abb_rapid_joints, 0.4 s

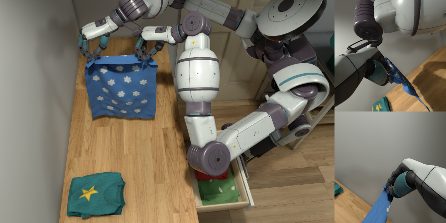R joints 132 24 -77 85 58 -74 52, 894 42 1317, 31 6 -95, 93 18 32, 0, tips 20 46 154, 30 62 154, 8 63 155. L joints 112 32 -45 120 53 -102 51, 685 41 1318, 32 -8 -94, -91 24 -33, 0, tips 20 -47 154, 29 -64 155, 4 -59 153. Torso joints 422. Base. Camera 725 866 2019, -11 -60 -79, -99 11 5
T_ROB_R: MoveAbsJ [132.2,23.8,-76.8,85.0,58.0,-74.1,52.0], vmax, fine, tool0;
T_ROB_R: g_MoveTo 0.0;
T_ROB_R: Set_thumb [20.0,46.1,153.5];
T_ROB_R: Set_index [30.4,62.0,154.0];
T_ROB_R: Set_middle [8.0,62.8,154.7];
T_ROB_L: MoveAbsJ [112.5,32.4,-44.5,120.0,53.1,-102.1,51.4], vmax, fine, tool0;
T_ROB_L: g_MoveTo 0.0;
T_ROB_L: Set_thumb [20.2,-47.4,153.7];
T_ROB_L: Set_index [29.0,-64.4,155.4];
T_ROB_L: Set_middle [4.1,-59.0,153.2];
Set_torso [422.2];
Set_base [0.0,0.0,0.0];

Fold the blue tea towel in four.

T_ROB_R: MoveAbsJ [132.8,21.2,-77.8,83.9,57.4,-74.3,54.0], vmax, fine, tool0;
T_ROB_R: Set_thumb [25.5,82.2,137.5];
T_ROB_R: Set_index [28.1,41.7,143.4];
T_ROB_R: Set_middle [7.2,50.0,147.8];
T_ROB_L: MoveAbsJ [111.4,35.2,-42.9,121.2,54.4,-101.9,50.2], vmax, fine, tool0;
T_ROB_L: Set_thumb [26.0,-83.9,137.1];
T_ROB_L: Set_index [28.6,-38.2,143.4];
T_ROB_L: Set_middle [6.7,-49.6,147.7];
Set_base [0.0,0.1,0.0];
